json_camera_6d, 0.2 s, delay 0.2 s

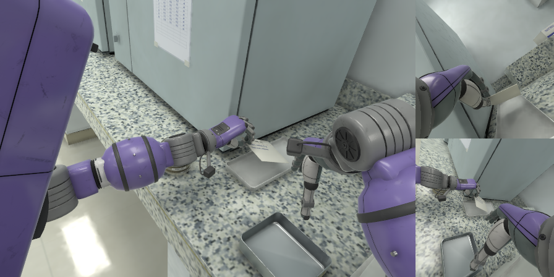R 173 90 514, -8 80 59, 15 -58 80, 96, tips 15 -12 123, 21 106 124, 4 106 125, -13 107 122. L 117 5 794, 57 28 77, -58 80 15, 0, tips 14 -35 125, 22 -44 119, 7 -47 118, -12 -65 122. Camera 576, 8 -80 -59
{"right": {"position": [0.173, 0.090, 0.514], "rotation": [-0.985, -0.155, 0.072, 0.150, -0.576, 0.804], "gripper": 0.096, "thumb": [0.015, -0.012, 0.123], "index": [0.021, 0.106, 0.124], "middle": [0.004, 0.106, 0.125], "ring": [-0.013, 0.107, 0.122]}, "left": {"position": [0.117, 0.005, 0.794], "rotation": [0.573, 0.537, -0.619, -0.585, 0.797, 0.150], "gripper": 0.000, "thumb": [0.014, -0.035, 0.125], "index": [0.022, -0.044, 0.119], "middle": [0.007, -0.047, 0.118], "ring": [-0.012, -0.065, 0.122]}}

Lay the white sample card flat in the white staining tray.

{"right": {"position": [0.173, 0.089, 0.514], "rotation": [-0.985, -0.156, 0.072, 0.150, -0.576, 0.804], "gripper": 0.096, "thumb": [0.015, -0.012, 0.123], "index": [0.021, 0.106, 0.124], "middle": [0.004, 0.106, 0.125], "ring": [-0.013, 0.107, 0.122]}, "left": {"position": [0.119, 0.007, 0.798], "rotation": [0.587, 0.532, -0.610, -0.579, 0.803, 0.143], "gripper": 0.000, "thumb": [0.016, -0.046, 0.122], "index": [0.020, -0.040, 0.116], "middle": [0.006, -0.043, 0.115], "ring": [-0.012, -0.065, 0.122]}}
